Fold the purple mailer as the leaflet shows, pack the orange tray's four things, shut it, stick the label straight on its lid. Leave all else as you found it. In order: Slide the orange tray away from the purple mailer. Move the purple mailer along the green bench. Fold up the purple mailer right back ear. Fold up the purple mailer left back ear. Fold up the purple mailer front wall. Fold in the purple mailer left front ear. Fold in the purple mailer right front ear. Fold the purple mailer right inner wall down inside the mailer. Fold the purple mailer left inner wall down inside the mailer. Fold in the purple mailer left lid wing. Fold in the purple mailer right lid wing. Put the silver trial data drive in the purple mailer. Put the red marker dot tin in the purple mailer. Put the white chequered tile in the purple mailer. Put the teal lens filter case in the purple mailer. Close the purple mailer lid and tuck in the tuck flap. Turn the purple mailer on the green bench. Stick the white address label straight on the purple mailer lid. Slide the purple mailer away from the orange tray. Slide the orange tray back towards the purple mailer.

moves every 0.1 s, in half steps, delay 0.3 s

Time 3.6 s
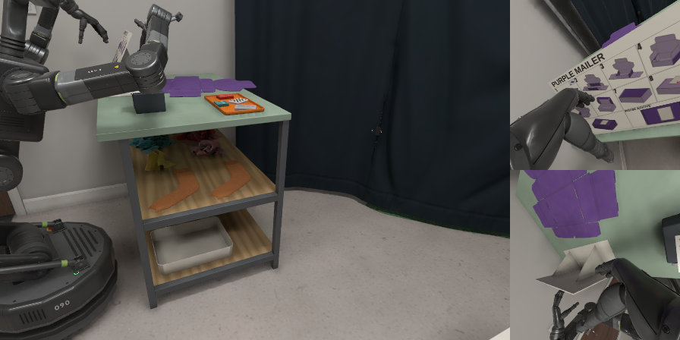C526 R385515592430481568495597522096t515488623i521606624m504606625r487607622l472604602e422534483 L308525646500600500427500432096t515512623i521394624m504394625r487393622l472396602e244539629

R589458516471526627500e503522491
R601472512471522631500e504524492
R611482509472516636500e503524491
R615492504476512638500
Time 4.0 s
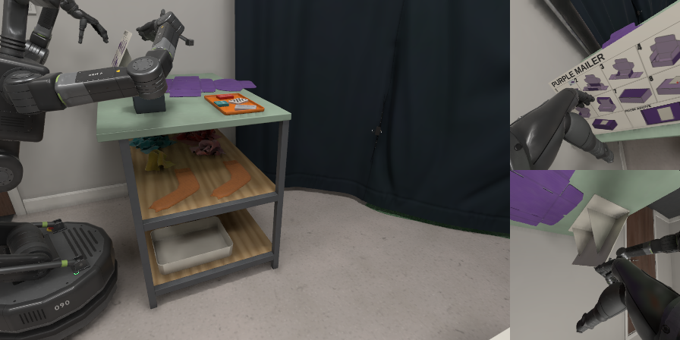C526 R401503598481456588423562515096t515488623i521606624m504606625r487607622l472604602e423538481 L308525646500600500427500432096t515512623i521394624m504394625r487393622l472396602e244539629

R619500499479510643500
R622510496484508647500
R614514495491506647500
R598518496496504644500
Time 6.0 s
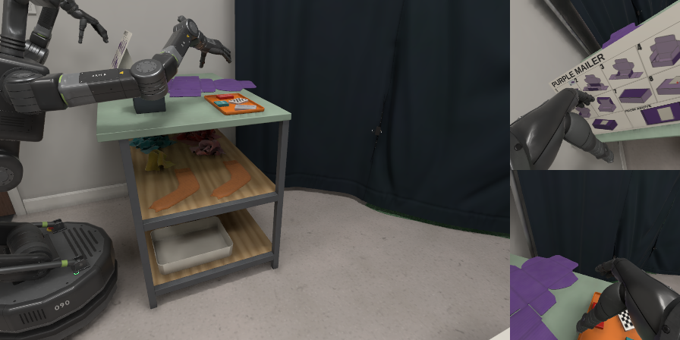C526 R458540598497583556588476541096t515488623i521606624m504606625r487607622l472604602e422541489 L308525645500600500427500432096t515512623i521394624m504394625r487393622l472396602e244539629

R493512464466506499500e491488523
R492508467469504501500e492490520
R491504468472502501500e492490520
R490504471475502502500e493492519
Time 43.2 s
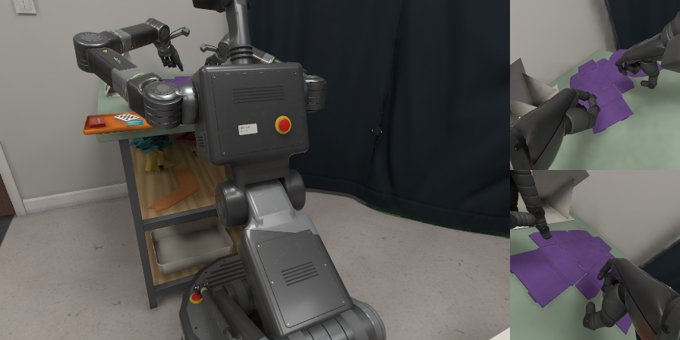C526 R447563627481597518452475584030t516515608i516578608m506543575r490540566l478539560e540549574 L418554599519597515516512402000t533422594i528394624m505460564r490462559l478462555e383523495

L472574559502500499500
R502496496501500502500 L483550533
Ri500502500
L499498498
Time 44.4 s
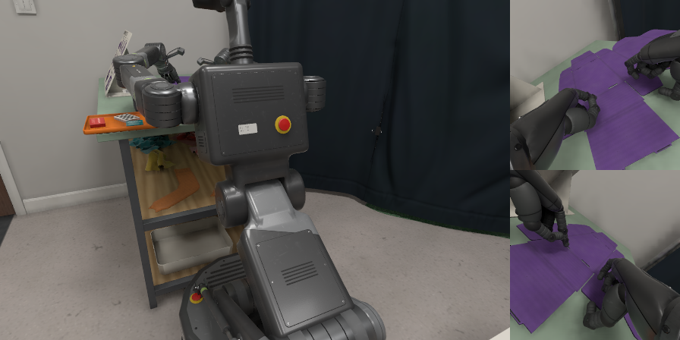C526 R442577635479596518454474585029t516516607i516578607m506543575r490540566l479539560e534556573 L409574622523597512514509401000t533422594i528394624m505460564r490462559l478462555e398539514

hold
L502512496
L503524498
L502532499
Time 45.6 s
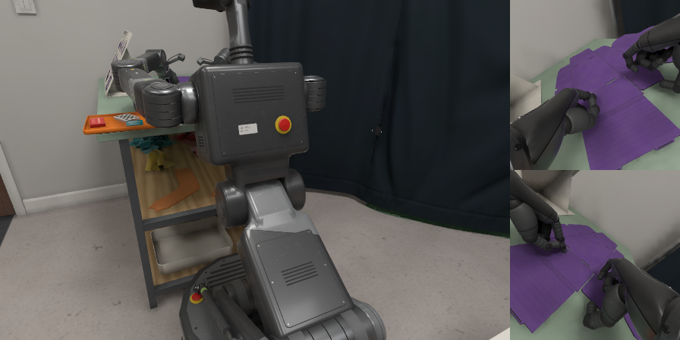C526 R442577635479596518454474585029t516516607i516578607m506543575r490540566l479539560e534556573 L409580622523596514515510402000t533422594i529393624m505460564r490462559l478462555e397542513

R502498499 Li499498496
R503510501 Li499500498
R502522503 Li499499498
R501516509 Li499500500
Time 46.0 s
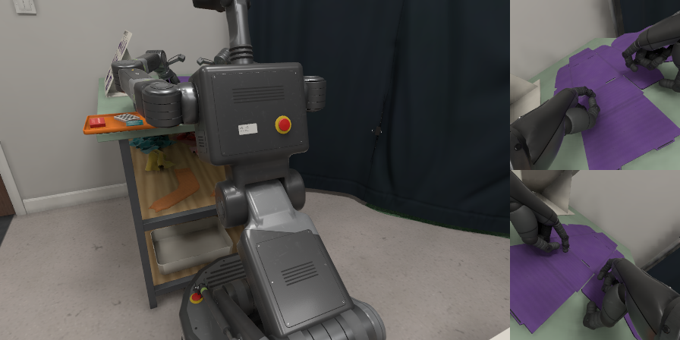C526 R442577635479596517454474585029t516516607i516578607m506543575r490540566l479539560e534556573 L409581622523596513515510402000t533422594i530389619m505460564r490462559l478462555e397542513

R499506513 Li499500501
R498508518 Li500502503
R498506518
hold
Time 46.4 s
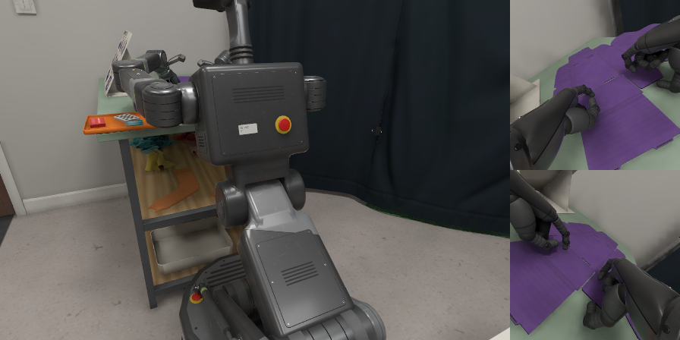C526 R442579636478596518453474585029t516517607i516578607m506543575r490540566l479539560e534557573 L409581622523597512514509401000t533422594i529387617m505460564r490462559l478462555e397542514

R501506504
R501496502 Li499503502
R501486502
R500476500 Li499503502
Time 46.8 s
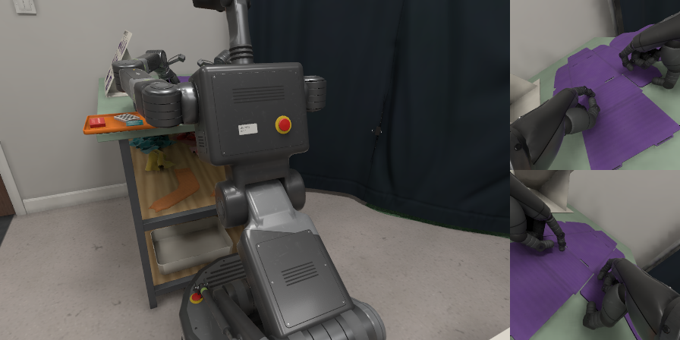C526 R441579639479596517453474585029t516516607i516578607m506543575r490540566l479539560e531556572 L409581622523597513515509402000t533422594i529387619m505460564r490462559l478462555e397542514

R500470500 Li499504502
R498468504 Li499504503
R498466508e484476498 Li499505503
R498460516507500503500e489476498 Li499506503e509496506
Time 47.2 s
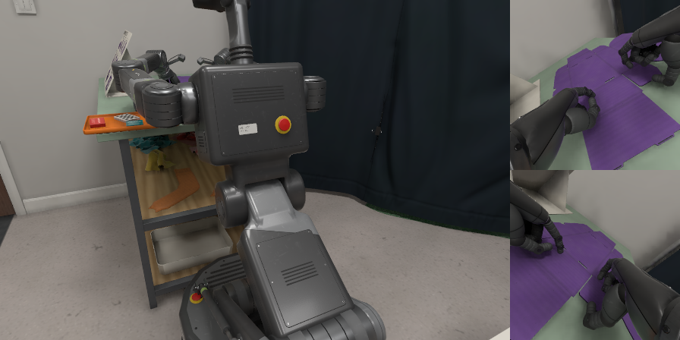C526 R441576640479596517453474585029t516516607i516578607m506543575r490540566l479539560e531555572 L409581622523596513515510402000t533422594i529388620m505460564r490462559l478462555e397542513

R497456524514500507500 Li499503501
R495458532517500511500
R494468538515500509500 Li499503501
R494476542517500508500
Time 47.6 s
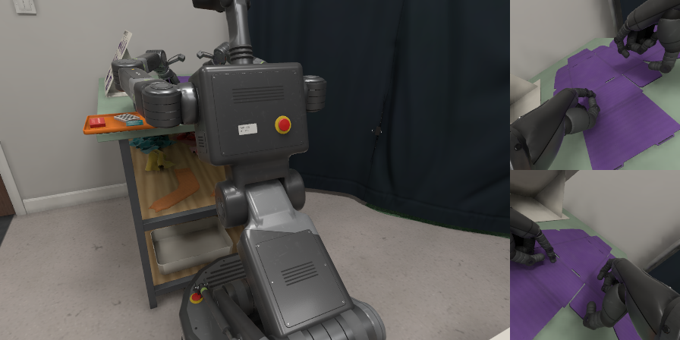C526 R441569643477595521454471584029t516516607i516578607m506543575r490540566l479539560e529551572 L409580622523596513515510402000t533422594i529389621m505460564r490462559l478462555e397542513

R494484545518500510500 Li499504502
R491494549
R492502546
R494502528 Li499505501
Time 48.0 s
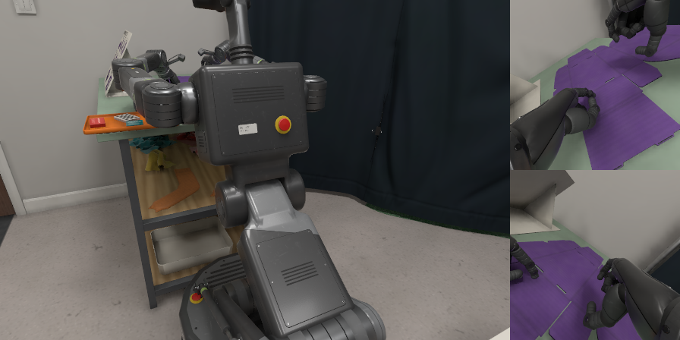C526 R439563652471590532456458579029t516516607i516578607m506543575r490540566l479539560e526549572 L409580622523596513515510402000t533422594i529388621m505460564r490462559l478462555e397541513

hold
hold
Li498507502
hold
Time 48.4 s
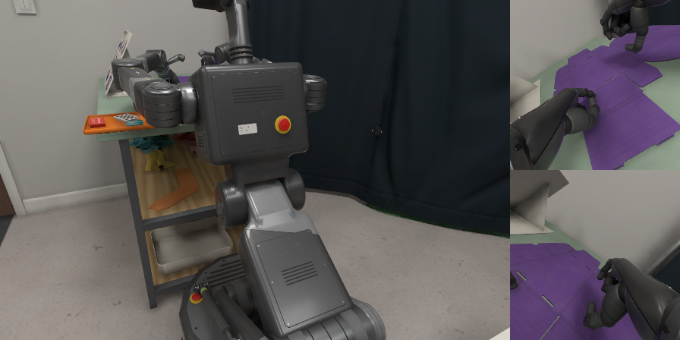C526 R437563660469589534457455578029t516516607i516578607m506543575r490540566l479539560e516546568 L409580622523596513515510402000t533422594i529389621m505460564r490462559l478462555e397541513

hold
R503498493 Li498507502
R504498492
hold
Li498507503
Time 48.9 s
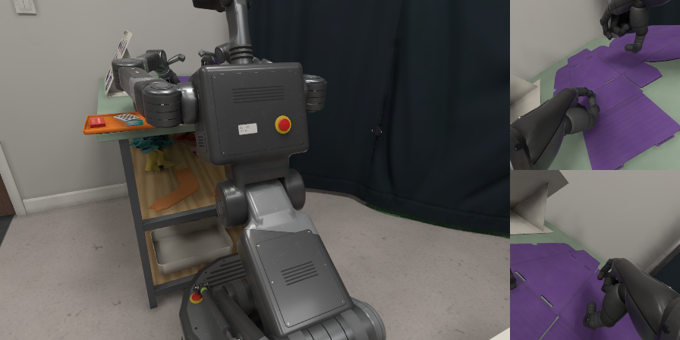C526 R437563660469589534457455578029t516516607i516578607m506543575r490540566l479539560e516546568 L409580623523596513515510402000t533422594i529389621m505460564r490462559l478462555e397541513

Li498508503
Li499507503
R505502475496496498500
R510508438488488496500
R515516414481482493500e568524520
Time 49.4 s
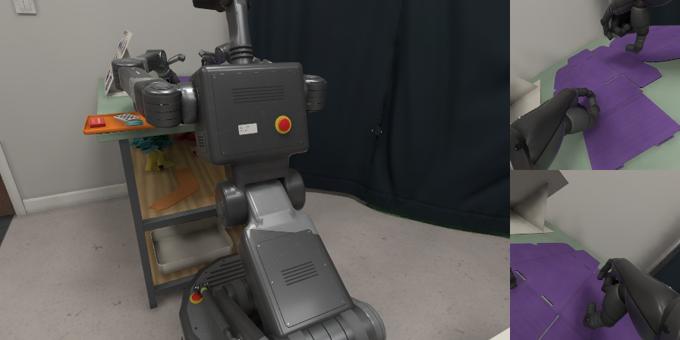C526 R438563660469589534457455578029t516516607i516578607m506543575r490540566l479539560e517547569 L409580623523596513515510402000t533422594i528390621m505460564r490462559l478462555e397541513

R517520405477480491500e559518514
R516538418476478489500e540522507
R510562443477478491500e517530501
R505566468481484493500e502530499
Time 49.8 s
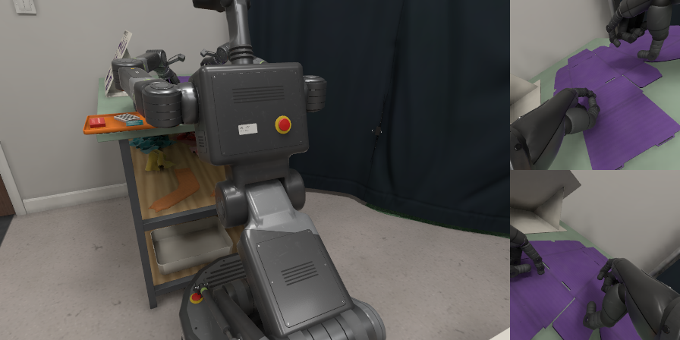C526 R439566647470593523448464578029t516516607i516578607m506543575r490540566l479539560e527550572 L409580623523596513515510402000t533422594i529390622m505460564r490462559l478462555e397541513

R500542486489492498500e494518499 L501506497i498506502
R501522494 L501508494i498506501
R502512499 L501508494
R502510499 L501510494i498505501
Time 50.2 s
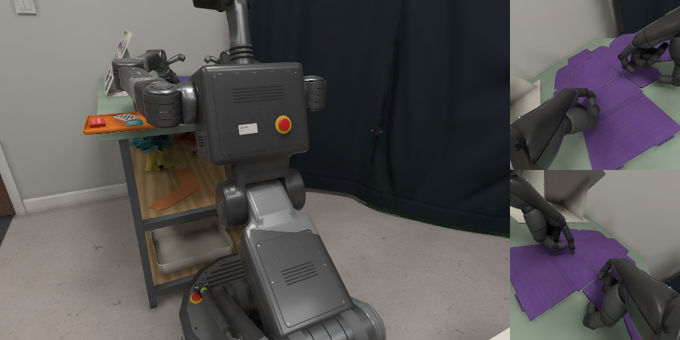C526 R441578636474596506437478575029t516516607i516578607m506543575r490540566l479539560e533556573 L409580623523596513515510402000t533422594i529391622m505460564r490462559l478462555e397541513

Li498506502
Li498507503
Li498508503
Li498507503
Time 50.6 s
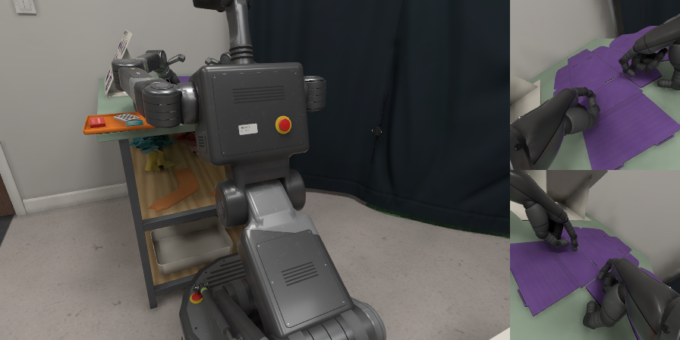C526 R441579636473596506437478574029t516517607i516578607m506543575r490540566l479539560e534557573 L409580622523596514515511402000t533422594i529390621m505460564r490462559l478462555e397541513

L501508497
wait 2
R500508500499500498500
R498510501498500497500t500498501 L502512496
R499508503498500497500
R499508503498500497500 L499514496
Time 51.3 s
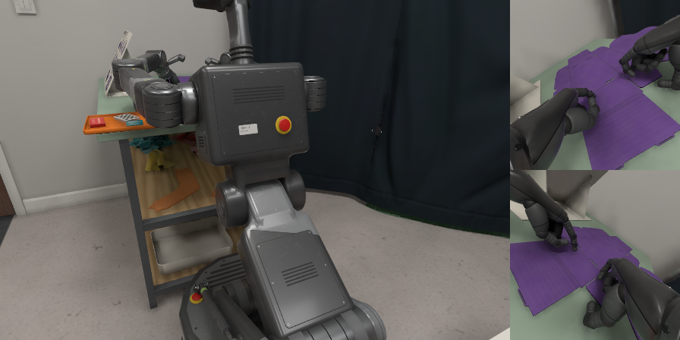C526 R441579636474596505437479574028t516517606i516578607m506543575r490540566l479539560e533557573 L409580623523596514515511402000t533422594i529391622m505460564r490462559l478462555e397542513

R499510506 Li499506502
R499510510
R499510513
R497510514t498501500
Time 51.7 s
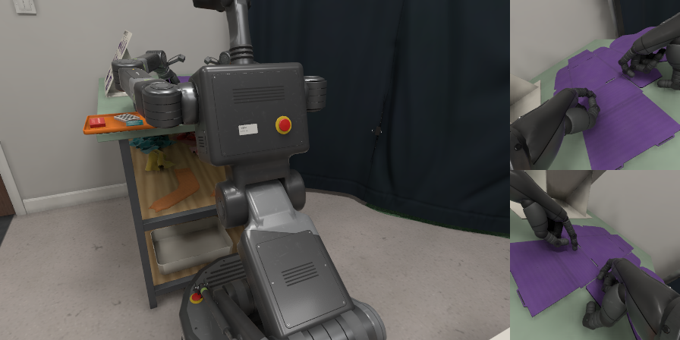C526 R441580636476597503436482575030t517516607i516578607m506543575r490540566l479539560e531556572 L409580623523596515515511402000t533422594i529391622m505460564r490462559l478462555e397542513

R497510514 Li497506501
R499510513t497501499
R500508507
Rt496501499 L502512496i497507502
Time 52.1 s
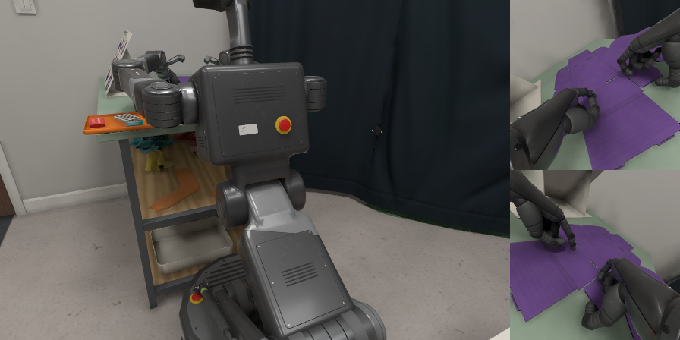C526 R441580638476597503436482575030t518515607i516578607m506543575r490540566l479539560e528555572 L409580622523596515515512402000t533422594i530390622m505460564r490462559l478462555e397542513

hold
hold
Rt497501500 Li497508503
hold
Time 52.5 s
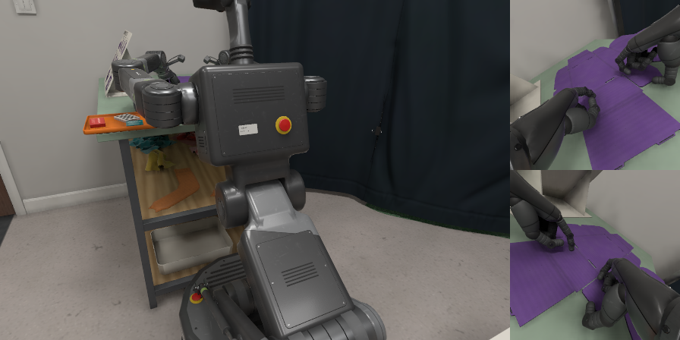C526 R440580639476597503436482575030t517516607i516578607m506543575r490540566l479539560e527554572 L409581622523596515515512402000t533422594i529390620m505460564r490462559l478462555e397542513

hold
R504502502
R504498502501498502500 Li497508503
R502492503 Li496508504
R501486502504498502500
R500482500505500504500
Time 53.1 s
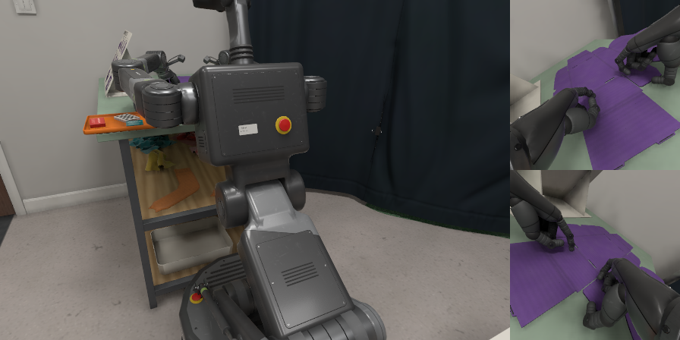C526 R440580639476597503436482575029t516516607i516578607m506543575r490540566l479539560e527554572 L409581623523596515515512402000t533422594i529390621m505460564r490462559l478462555e397542513

R501482502506500506500 Li497506502
R501480504506500506500t500501499
R501478504507500507500
R499476506507500507500
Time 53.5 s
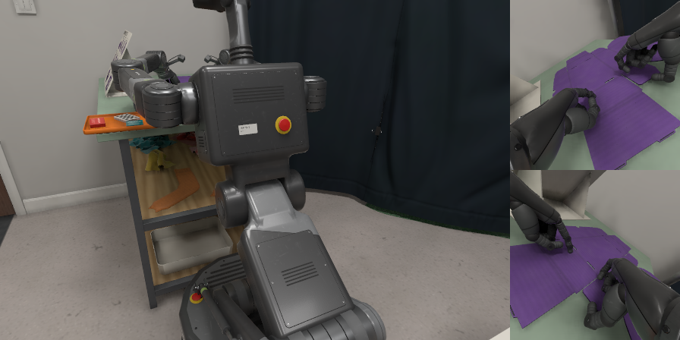C526 R440578640475597504436480574029t514516607i516578607m506543575r490540566l479539560e528554572 L409580623523596515514512402000t533422594i529390622m505460564r490462559l478462555e396542513

R498476508508500504500t501499500
R498474511508500504500
R496474512506500506500
R497482507503500505500t501500500
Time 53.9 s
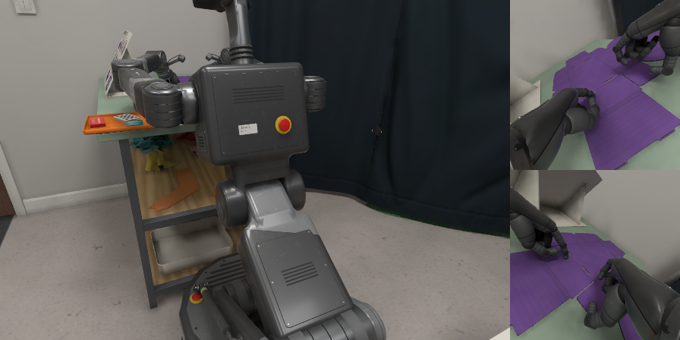C526 R440573642470595510437472573028t514518606i516578607m506543575r490540566l479539560e530554572 L409580623523596515514512402000t533422594i529389621m505460564r490462559l478462555e397542513

Rt501500500
hold
hold
hold
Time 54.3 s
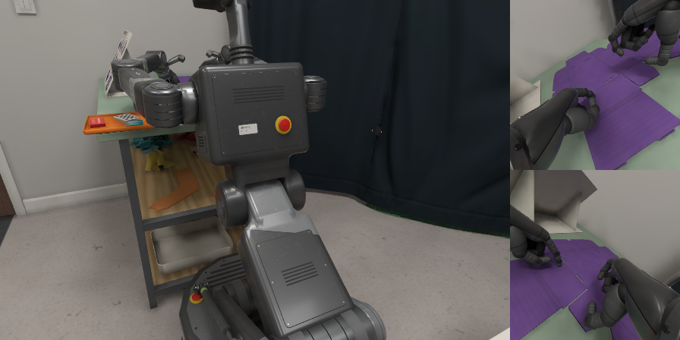C526 R439568644467593513438468571029t515517607i516578607m506543575r490540566l479539560e529552572 L409581623523596515514512402000t533422594i529389621m505460564r490462559l478462555e397542513

Li498507502
R500500500
hold
R500500500 Li497508502
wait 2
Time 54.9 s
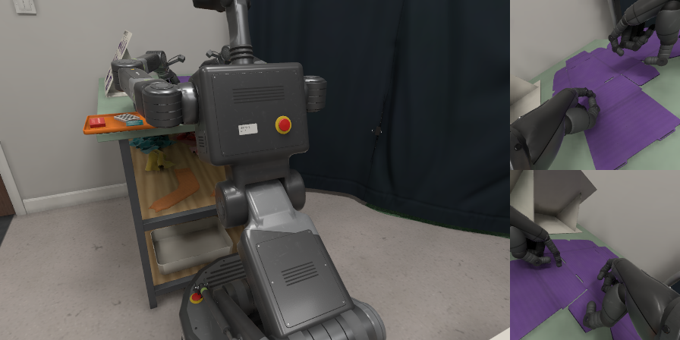C526 R439569644467593513438468571029t516517607i516578607m506543575r490540566l479539560e529553572 L409581623523596515514512402000t533422594i529389621m505460564r490462559l478462555e397542513

Li497509503
Rt513507503i500508504m500500505r500500501
Rt538525502i501527509m499511531r500498515l500499506 Li497510503
Rt550545491i505550500m498554550r496523547l496507529
Rt540560475i507553486m498598529r493574548l487541544
Rt510562466i508534485m500598495r492604513l479576524
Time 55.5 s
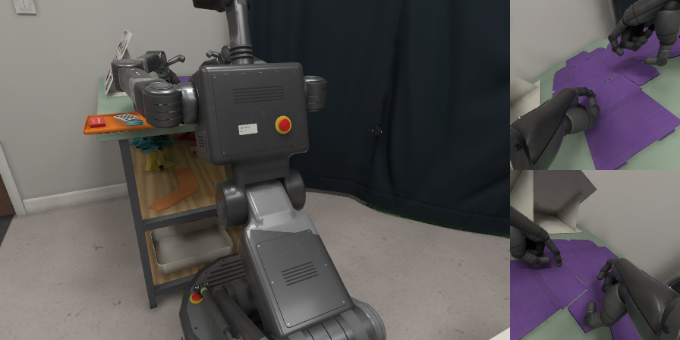C526 R439569644467593513438468571029t519518607i516579608m506543576r490540566l479539560e529553572 L409581623523596515515511402000t533422594i529389620m505460564r490462559l478462555e397542513

Rt490546473i507516488r496582485l484575496 Li497511504
Rt490523485i504504497m501512492r500529486l495541486
Rt491506499i502497503m500493506r501502498l500509493
Rt492493511i502486512m500444522r501475515l500494505
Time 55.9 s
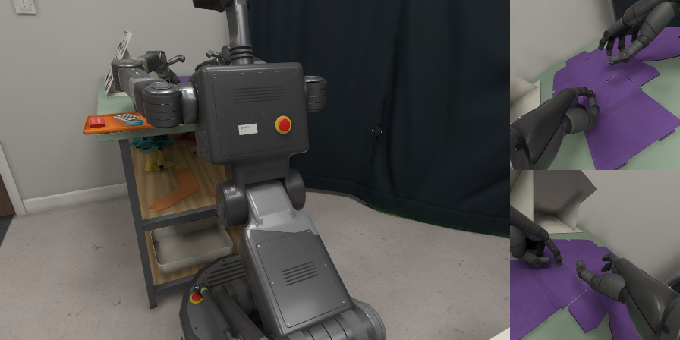C526 R439569644467593513438468571042t573578589i523637603m504633619r483606620l464576606e529553572 L409581623523596515515512402000t533422594i529389621m505460564r490462559l478462555e397542513

Rt486486517i503480516m500402494r505424509l508455513
Rt479481516i502478515m501405454r507403470l517424490
Rt478484509i501486509m504447438r505429445l517431460
Rt486491503i500492504m503488461r503473450l515466454
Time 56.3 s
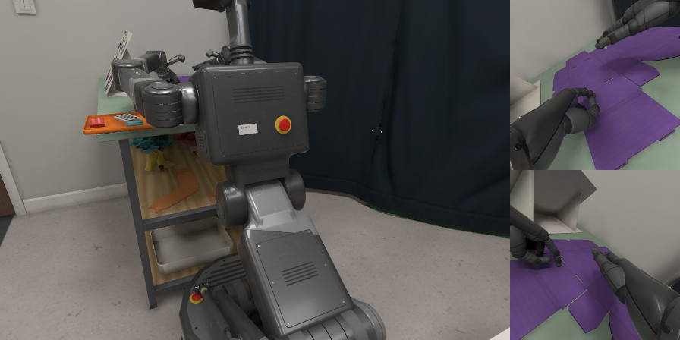C526 R439569644467593513438468571020t559600578i527636604m504634619r483633608l459615592e529553572 L409581623523596515515512402000t533422594i529390621m505460564r490462559l478462555e397542513

Rt493498499i500493503m499499490
Rt499498501m500501496r500500494l500502492
R503498493t500498501r500501495l500501496 L501508494i496511504
R513500472492502498500l500501497 L501486494
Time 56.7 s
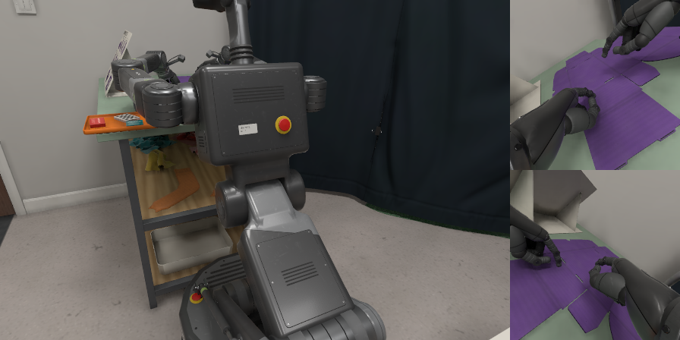C526 R439569644467593513438468571000t534580594i529615619m506540568r490537568l478536565e529553572 L409581623523596515515512402000t533422594i529390621m505460564r490462559l478462555e397542513

R526502452485504495500 L500462488
R530500440480504494500l500500499e541502504 L491458468492498498500i498509502
R532500436480504494500e538498504 L481468446489494495500i502497499
R530500437480504494500 L476484434488492493500i503493498
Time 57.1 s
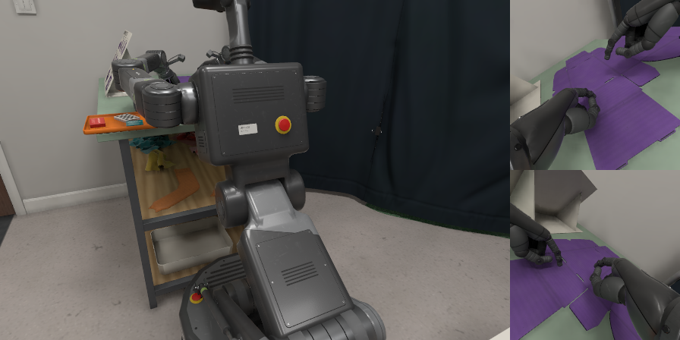C526 R440569642467594511438470573000t533579594i529610621m506540565r490538560l478538556e531553573 L409580623523596514514511402000t533422594i527393623m505460564r490462559l478462555e397541513

R530506437478506493500 L474488435488492493500i503491497
R530506440477506494500 L475488437488494493500i502494498
R531510441477504494500 L477490439488494493500
R523522451478504493500 L480504448488494493500i500498499e474498472
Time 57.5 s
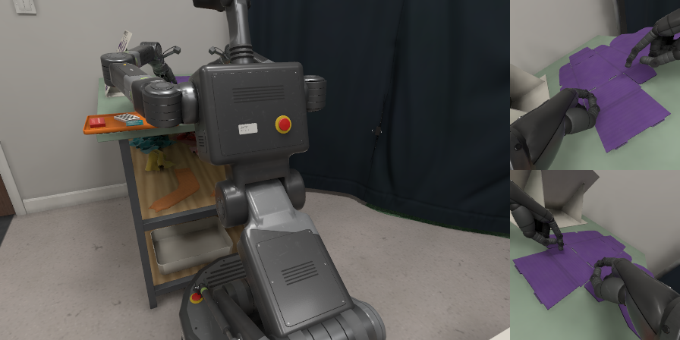C526 R447570629471596499440482578000t533578595i529610621m506540564r490538559l478538555e541554573 L405573613525596508518504402000t533422594i527397624m505460564r490462559l478462555e390536507

R515536464480504494500 L486522461490494492500e481504479
R508536483486502497500 L493528478494496494500
R503526493 L500522493
R499516496 L503518498
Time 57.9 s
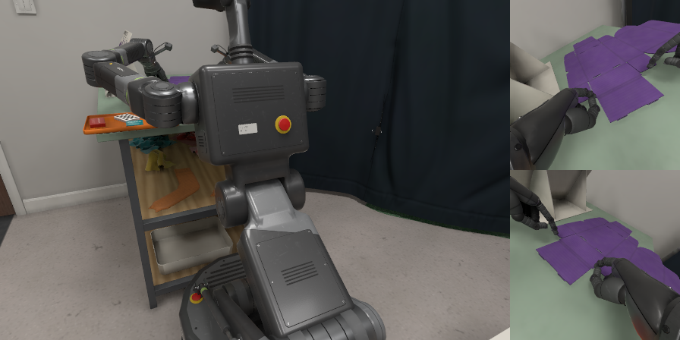C526 R453573617475596485443498582000t533578595i529610621m506540564r490538559l478538555e547556574 L400572601530596502523495403000t533422594i529391622m505460564r490462559l478462555e382535498

R498516497 L506518498
R493512497 L509512499
R488510496i499499501 L514508503
R485510495 L515506505
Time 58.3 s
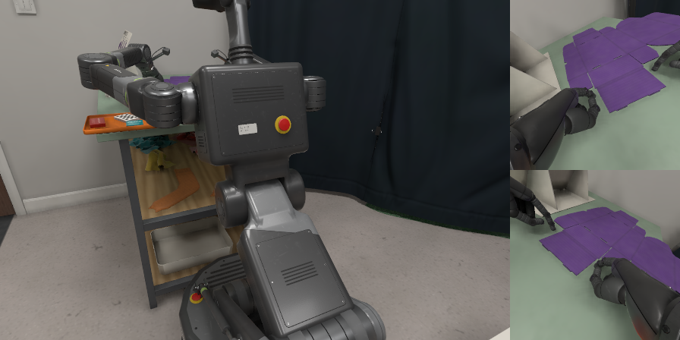C526 R454579615476595480444503583000t533578595i529610621m506540564r490538559l478538555e547559573 L400578598532595500525492403000t533422594i529390621m505460564r490462559l478462555e380536496

R485508495 L517506503i500503501
R489508495i499497502 L513506501
Ri500497501 Li501504502
Li502504502
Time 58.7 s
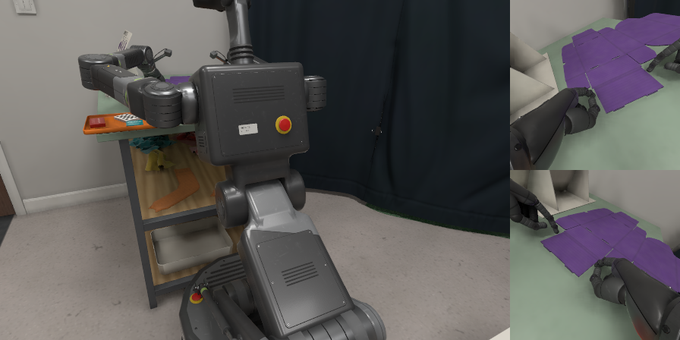C526 R452579614475595481444502583000t533578595i529612620m506540564r490538559l478538555e546560573 L402578599532595502525493403000t533422594i529388620m505460564r490462559l478462555e380537496

Ri502497501 Li503505502
hold
Ri503497501 Li503505502
L509506496494504499500i503505502
R502510484497496495500i503497501e501496502 L516506487494508499500
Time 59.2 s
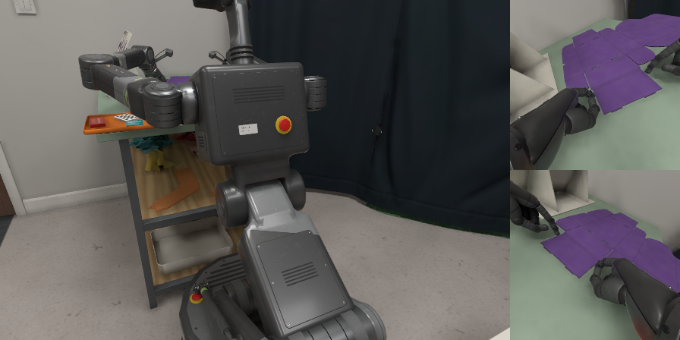C526 R451579614474595482445501583000t533578595i527611621m506540564r490538559l478538555e546560573 L402578599532595503526494404000t533422594i527389621m505460564r490462559l478462555e380537497

R509508473497494495500 L521506477496510501500i504506502
R517506467i503494502 L527504468496512501500i504507503
R521506467495492496500 L530504466496514501500i505509503
R522506469495492496500i503492503 L531504467496514501500i505509503
R519506471495492496500i503491503 L529504471496514501500e497496495
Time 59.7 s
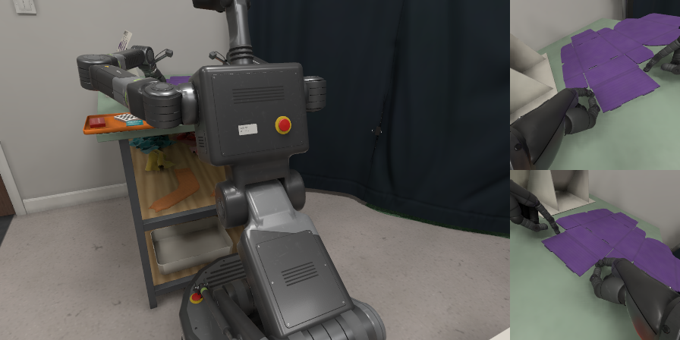C526 R452579613475595482444501583000t533578595i528614620m506540564r490538559l478538555e548559573 L403579597531595502524494403000t533422594i527385620m505460564r490462559l478462555e379537495

R510506479 L524506482i505510503
Ri504491503 Li506511503
R497508492i504491503 L512506497i506511503
Ri504491503
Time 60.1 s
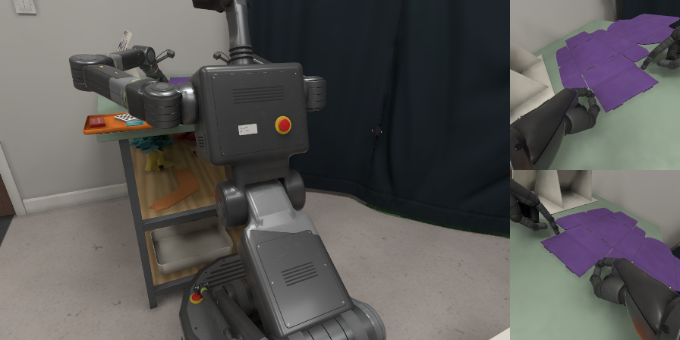C526 R457579607476595481442502582000t533578595i528612620m506540564r490538559l478538555e554560573 L407578591530595499518494402000t533422594i527388620m505460564r490462559l478462555e376536491

Ri504491503
Li505510503
hold
Li506510503
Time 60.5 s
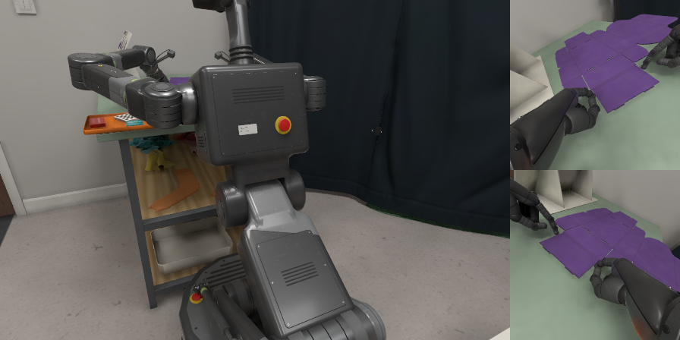C526 R458579607476595481442502582000t533578595i528611621m506540564r490538559l478538555e554560573 L407578591531595499518494402000t533422594i528390621m505460564r490462559l478462555e376536490

R505510482 L522506486496510501500
R522508469497490495500 L536506467494516502500
R536508457497488495500 L547506452494520502500i506509502
R541508454494488494500 L551508450494522502500i506508502
R541508454494488494500 L551508450494522502500i506506502
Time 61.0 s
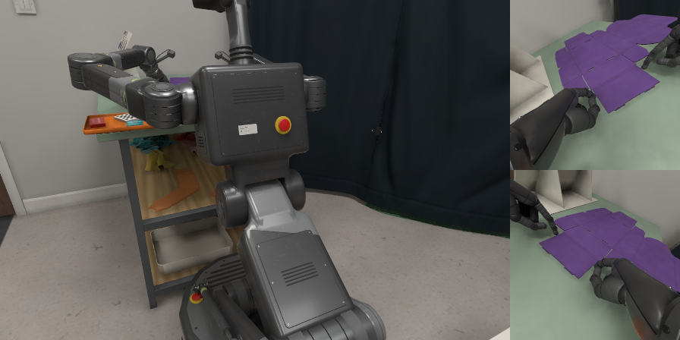C526 R458579606476595481443502582000t533578595i529610622m506540564r490538559l478538555e555560573 L408578590530595499517494402000t533422594i528391622m505460564r490462559l478462555e375536490

R541508456494488494500 L551508450494522502500i505505501
R541508456495488496500i504493501e540500488 L554508450496522501500i505504501e496498491
R544508457495488496500 L555508449496522501500e497496492
R544508457494488494500i504494501 L556508451494522502500i505502500e499500498
